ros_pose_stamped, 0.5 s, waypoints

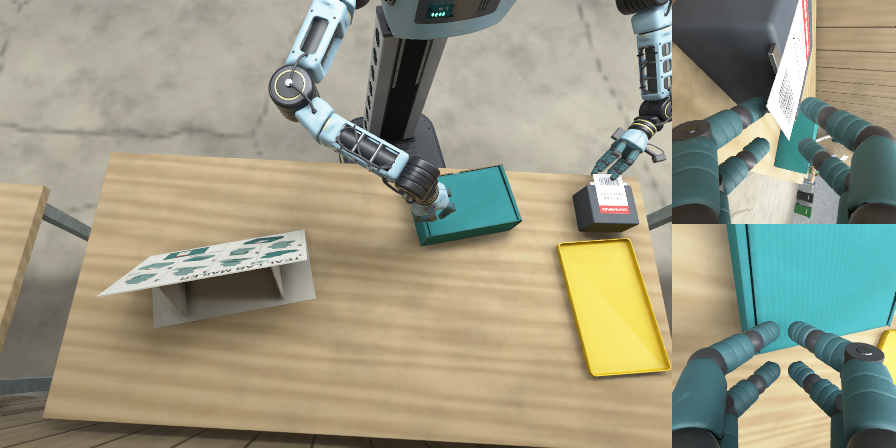R 514 -110 941, 0 38 -93, -1 93 38, 5, tips 19 -11 131, 19 11 131, -19 11 131, -19 -11 131. L 467 399 856, 59 -75 -29, 18 -23 96, 24, tips 19 20 131, 19 -20 131, -19 -20 131, -19 20 131. Base. Camera 815 -408 1857, -32 6 -95, 18 98 0
right_pose: {position: {x: 0.5142, y: -0.1103, z: 0.9406}, orientation: {x: -0.003, y: 0.981, z: 0.193, w: 0.000}}
right_gripper: {position: 0.0054}
right_thumb: {thumb_x: 0.0187, thumb_y: -0.0107, thumb_z: 0.1312}
right_index: {index_x: 0.0186, index_y: 0.0109, index_z: 0.1309}
right_middle: {middle_x: -0.0186, middle_y: 0.0111, middle_z: 0.1311}
right_ring: {ring_x: -0.0186, ring_y: -0.0109, ring_z: 0.1310}
left_pose: {position: {x: 0.4672, y: 0.3987, z: 0.8563}, orientation: {x: 0.759, y: 0.263, z: 0.196, w: 0.562}}
left_gripper: {position: 0.0235}
left_thumb: {thumb_x: 0.0189, thumb_y: 0.0198, thumb_z: 0.1311}
left_index: {index_x: 0.0186, index_y: -0.0199, index_z: 0.1313}
left_middle: {middle_x: -0.0186, middle_y: -0.0198, middle_z: 0.1308}
left_ring: {ring_x: -0.0186, ring_y: 0.0198, ring_z: 0.1306}
base: {forward: 0.0000, left: 0.0000, turn_left: 0.000}

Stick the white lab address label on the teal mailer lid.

right_pose: {position: {x: 0.5140, y: -0.1102, z: 0.9406}, orientation: {x: -0.003, y: 0.981, z: 0.193, w: 0.000}}
right_gripper: {position: 0.0056}
right_thumb: {thumb_x: 0.0187, thumb_y: -0.0109, thumb_z: 0.1312}
right_index: {index_x: 0.0186, index_y: 0.0109, index_z: 0.1316}
right_middle: {middle_x: -0.0186, middle_y: 0.0112, middle_z: 0.1314}
right_ring: {ring_x: -0.0186, ring_y: -0.0109, ring_z: 0.1317}
left_pose: {position: {x: 0.4687, y: 0.3967, z: 0.8563}, orientation: {x: 0.760, y: 0.262, z: 0.197, w: 0.562}}
left_gripper: {position: 0.0103}
left_thumb: {thumb_x: 0.0189, thumb_y: 0.0126, thumb_z: 0.1311}
left_index: {index_x: 0.0186, index_y: -0.0121, index_z: 0.1313}
left_middle: {middle_x: -0.0186, middle_y: -0.0143, middle_z: 0.1308}
left_ring: {ring_x: -0.0186, ring_y: 0.0146, ring_z: 0.1306}
base: {forward: 0.0001, left: 0.0000, turn_left: 0.000}
